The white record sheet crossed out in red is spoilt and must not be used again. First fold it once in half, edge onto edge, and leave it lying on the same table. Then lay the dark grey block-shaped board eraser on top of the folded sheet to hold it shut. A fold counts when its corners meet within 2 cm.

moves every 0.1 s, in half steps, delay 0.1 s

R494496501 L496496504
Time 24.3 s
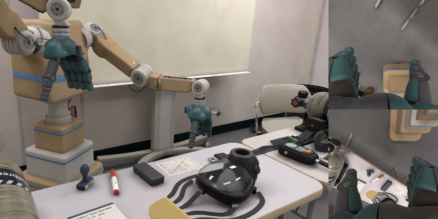C516 R413562517500600499538501592156t500404681i543593684m514593684r486593684l457593684e337462515 L547647622500600500462500408156t500597680i543407683m514407683r486407683l457407683e472576660

hold
R496494502e509500509 L498494502e507498495
Re503510506 L498494502e506508497
Re500518504 Le506516499
Re498524504 Le508522499
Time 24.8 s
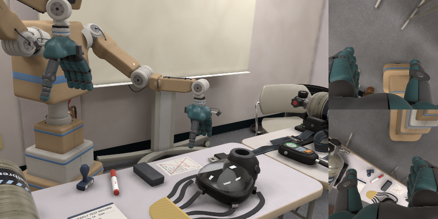C516 R413562517500600499538501592156t500404681i543593684m514593684r486593684l457593684e336465515 L547647622500600500462500408156t500597680i543407683m514407683r486407683l457407683e472578660

Re498530504 Le510528499
Re497532506 Le510530499
Re497534506 Le512530499
Re499532508 Le512530499
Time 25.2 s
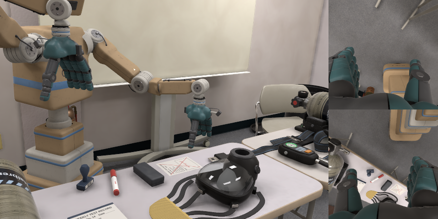C516 R414562517500600499538501592156t500404681i543593684m514593684r486593684l457593684e333474513 L546647622500600500462500408156t500597680i543407683m514407683r486407683l457407683e473586661

Re501530510 Le514528499
Re503526510 Le514526497
Re505520511 Le512522497
R494498501e507514513 Le513516495
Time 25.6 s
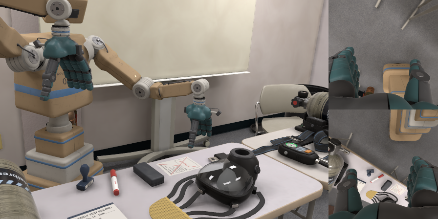C516 R413562517500600499538501592156t500404681i543593684m514593684r486593684l457593684e331484512 L546647622500600500462500408156t500597680i543407683m514407683r486407683l457407683e474595662

R494500501e509508513 L498498502e511512495
Re509500513 L498500502e509506495
hold
hold
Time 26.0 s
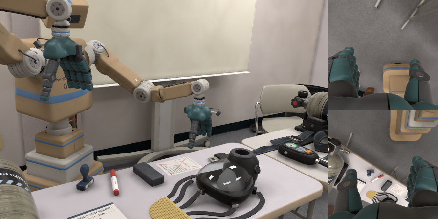C516 R413562517500600499538501592156t500404681i543593684m514593684r486593684l457593684e330489513 L546647622500600500462500408156t500597680i543407683m514407683r486407683l457407683e476600662

hold
hold
R508496505503498494500t500501500i500499500m500499500r500499500l500499500
R518492506505494488500t500506500i500494500m500494500r500494500l500494500
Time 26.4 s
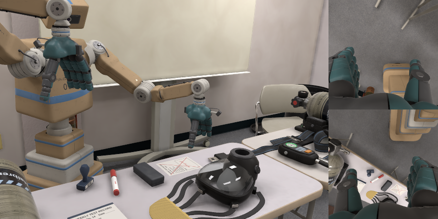C516 R413562517500600499538501592156t500404681i543593684m514593684r486593684l457593684e330489513 L546647622500600500462500408156t500597680i543407683m514407683r486407683l457407683e476599662

R525486507508494485500t500511500i500488500m500488500r500488500l500488500
R529484509508494485500t500511500i500489500m500489500r500489500l500489500
R517490508505496490500t500510499i500489499m500489499r500489499l500489499
Rt500509499i500489500m500489500r500489500l500489500
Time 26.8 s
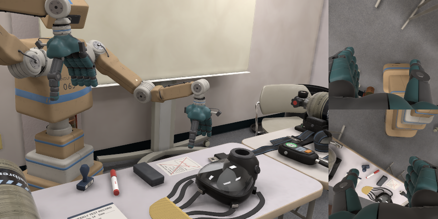C516 R420560518509599504534493594144t500413681i543583684m514583684r486583684l457583684e330490512 L546647622500600500462500408156t500597680i543407683m514407683r486407683l457407683e476599662

Rt500510499i500489500m500489500r500489500l500489500
R494498501500500498500t500510499i500488500m500488500r500488500l500488500
Rt500511500i500489500m500489500r500489500l500489500
Rt500511500i500489500m500489500r500489500l500489500
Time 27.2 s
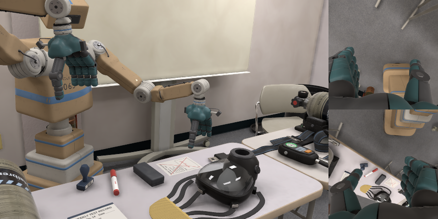C516 R421560519511599505533491594120t500424681i543570684m514570684r486570684l457570684e330491511 L546647622500600500462500408156t500597680i543407683m514407683r486407683l457407683e476599662

Rt500511500i500489500m500489500r500489500l500489500
Rt500511500i500489500m500489500r500489500l500489500
R494496503t500511500i500489500m500489500r500489500l500489500
R490496503t500511500i500488500m500488500r500488500l500488500
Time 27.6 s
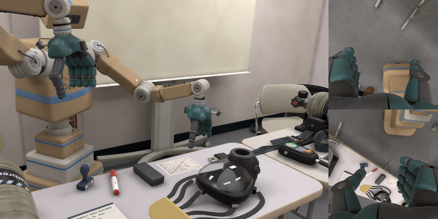C516 R421560519512599505533491594096t500435681i543557684m514557684r486557684l457557684e330492510 L546647622500600500462500408156t500597680i543407683m514407683r486407683l457407683e476599662

R490496503t500511500i500488500m500488500r500488500l500488500
Rt500511500i500489500m500489500r500489500l500489500 L498496502
Rt500511500i500495500m500495500r500495500l500495500
Rt500512500i500496500m500496500r500496500l500496500
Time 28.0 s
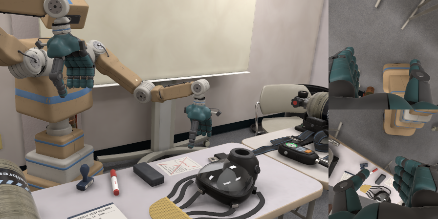C516 R420560519512599505533491594071t500446681i543543684m514543684r486543684l457543684e329493509 L546647622500600500462500408156t500597680i543407683m514407683r486407683l457407683e476599662

Rt500503499
R496498504t500501500i500499500m500499500r500499500l500499500
R497498506502498498500t500504500i500499500m500499500r500499500l500499500
R501500510504496496500t500507499i500497499m500497499r500497499l500497499
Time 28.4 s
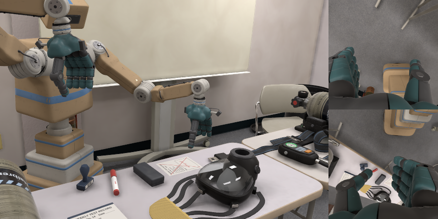C516 R420560519511599505533491594061t500453680i543540684m514540684r486540684l457540684e329492510 L546647622500600500462500408156t500597680i543407683m514407683r486407683l457407683e476599662

R507502513507494495500t500501500i500499500m500499500r500499500l500499500
R512504519511492491500t500501500i500499500m500499500r500499500l500499500
R518502524515490489500t500501500
R523504528518490486500t500502500
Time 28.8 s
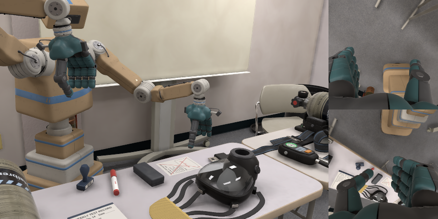C516 R423560522515598511528485595056t500456680i543539684m514539684r486539684l457539684e330494507 L546647622500600500462500408156t500597680i543407683m514407683r486407683l457407683e476599662

R527502533520490484500
R531500535522488480500
R534496538524486476500
R538492540527486473500
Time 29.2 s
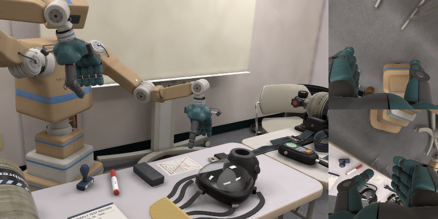C516 R430561529525593527517468593055t500457680i543538684m514538684r486538684l457538684e331499503 L546647622500600500462500408156t500597680i543407683m514407683r486407683l457407683e476599662

R542486540529488471500
R544480541531490469500
R547474537532494465500
R547468531532496461500e506570462
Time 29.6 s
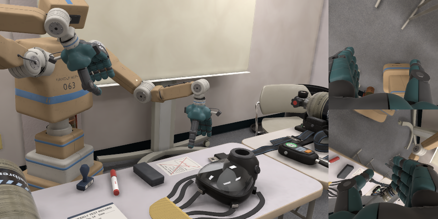C516 R441559538539578549499447585055t500458680i543538684m514538684r486538684l457538684e332506498 L546647622500600500462500408156t500597680i543407683m514407683r486407683l457407683e476599662

R548462521534498459500e507566467
R551458511534504457500e505570468
R550454501534510457500e507578471
R550452487534516457500e507584475
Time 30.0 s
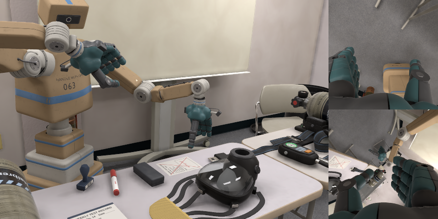C516 R454551543557549566480431569055t500458680i543538684m514538684r486538684l457538684e333520490 L546647622500600500462500408156t500597680i543407683m514407683r486407683l457407683e476599662

R549456469532522459500e507590475
R547462452532528461500
R545470434534534465500
R543480416535540471500
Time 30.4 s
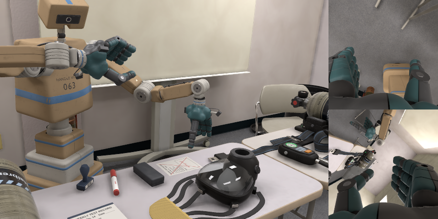C516 R467542537576513564466424555055t500458680i543538684m514538684r486538684l457538684e334537485 L546647622500600500462500408156t500597680i543407683m514407683r486407683l457407683e476600662

R538494399536546479500
R536512379541550490500
R532536364550552501500
R526560360557550510500
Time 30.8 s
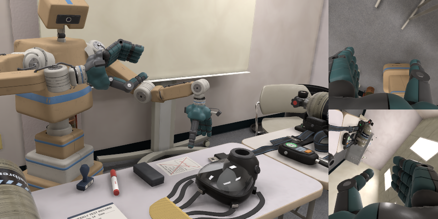C516 R479540514592485535470415543055t500458680i543538684m514538684r486538684l457538684e335559484 L546647622500600500462500408156t500597680i543407683m514407683r486407683l457407683e476600662

R519578373562544518500
R514590395568536525500
R512602421572528527500
R509610447571520529500
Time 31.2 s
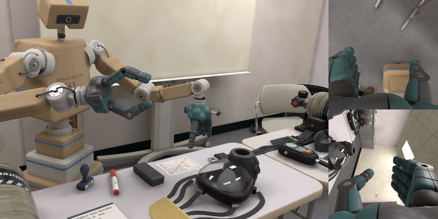C516 R486557485599490497490401505055t500458680i543538684m514538684r486538684l457538684e338578487 L546647622500600500462500408156t500597680i543407683m514407683r486407683l457407683e476600662

R513614471573512531500
R517616496577506532500
R520616520579500536500
R526610539576494540500
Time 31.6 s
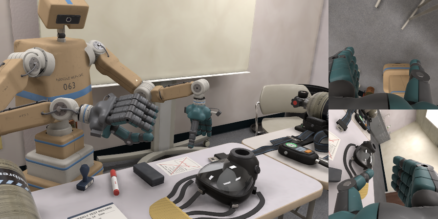C516 R490583476598517489510414451055t500458680i543538684m514538684r486538684l457538684e344591491 L546647622500600500462500408156t500597680i543407683m514407683r486407683l457407683e476600663

R531592547564490539500
R536572542548488539500
R539554528532490541500
R539538512516492542500
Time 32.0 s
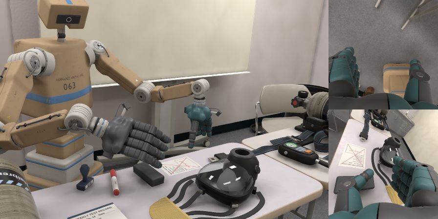C516 R497606484588545511534454418055t500458680i543538684m514538684r486538684l457538684e361601496 L546647622500600500462500408156t500597680i543407683m514407683r486407683l457407683e476600662

R536530502506494541500
R528522501502496540500
R521514508500496542500
R514506518500492544500
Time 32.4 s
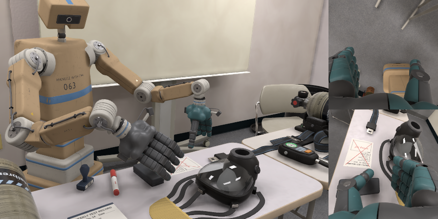C516 R505614485570568520549474417055t500458680i543538684m514538684r486538684l457538684e385599500 L546647622500600500462500408156t500597680i543407683m514407683r486407683l457407683e476600663

R507498529500490544500
R502490538496486542500
R499482548492478539500
R498474556488468535500
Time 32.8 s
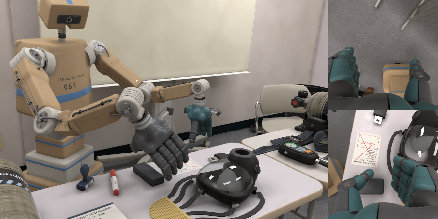C516 R508616491543587525561492421055t500458680i543538684m514538684r486538684l457538684e407589506 L546647622500600500462500408156t500597680i543407683m514407683r486407683l457407683e476600663

R502472559483456526500
R507474555482448518500
R509480547483446510500
R510484539483448504500
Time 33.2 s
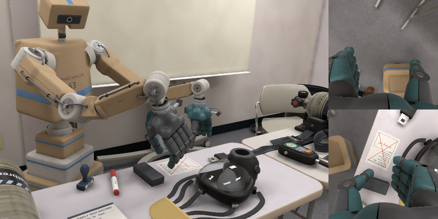C516 R508611502516596524583500444055t500458680i543538684m514538684r486538684l457538684e425578516 L546647622500600500462500408156t500597680i543407683m514407683r486407683l457407683e476600663

R511488533484452500500
R511490529486454499500
R511490527488456499500
R512490525488458499500
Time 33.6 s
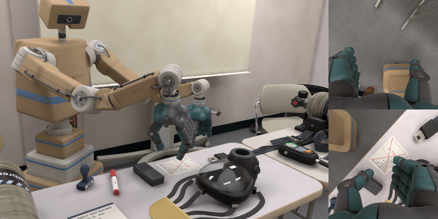C516 R511609509506598517598497479055t500458680i543538684m514538684r486538684l457538684e432573524 L546647622500600500462500408156t500597680i543407683m514407683r486407683l457407683e476600663

R510490523490460499500
R508492521490462499500
R506492519490466497500
R504492519492468499500
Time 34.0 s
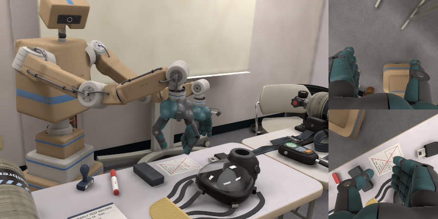C516 R514608514502599510599497511055t500458680i543538684m514538684r486538684l457538684e437570530 L547647622500600500462500408156t500597680i543407683m514407683r486407683l457407683e476600663

R504492517494472499500
R505492515494474499500
R503494514494476499500
R501492512494480501500
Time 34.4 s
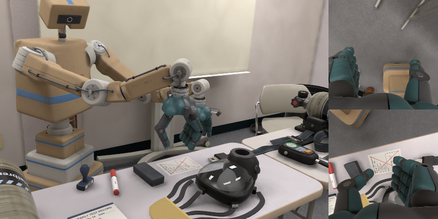C516 R516607517501600505594498533055t500458680i543538684m514538684r486538684l457538684e439569534 L547647622500600500462500408156t500597680i543407683m514407683r486407683l457407683e476600663

R499494510496482502500
R499494508496484500500
R497494508498488500500
R497494506498492500500
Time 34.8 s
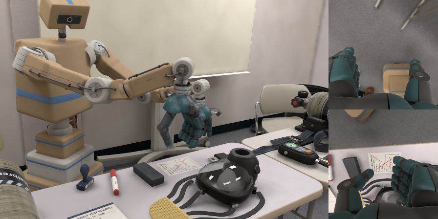C516 R518606519500600501588500547055t500458680i543538684m514538684r486538684l457538684e440568536 L547647622500600500462500408156t500597680i543407683m514407683r486407683l457407683e476600663

R496496504498496500500
hold
R496496502500498500500
R496496502
